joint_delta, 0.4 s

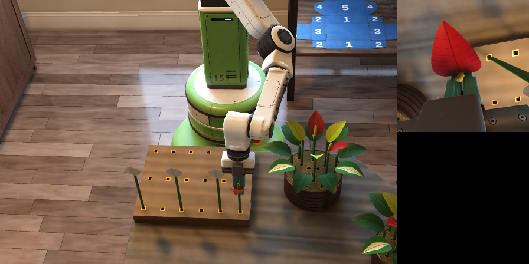R joints -55 54 79 69 -50 -72 -13, 903 127 906, 25 0 -97, 0 -100 0, 7. Torso joints 583. Base. Camera 2089 247 2351, -70 -13 -71, -11 99 -8

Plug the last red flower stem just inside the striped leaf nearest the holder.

R491529487550483450479493 B500500500
